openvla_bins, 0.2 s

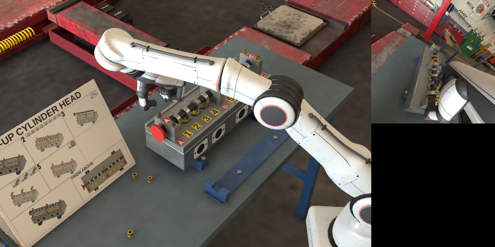R -70 -58 1465, 1 72 69, 84 -38 39, 17, tips 23 40 155, 24 94 156, 9 62 105, -14 57 94, -31 56 84. Base. Camera 1178, 0 -73 -68

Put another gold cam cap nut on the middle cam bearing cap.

102 148 108 127 115 115 32 128 128 128 128 128 128 128 128 128 128 128 128 128 128 129 128 128 128
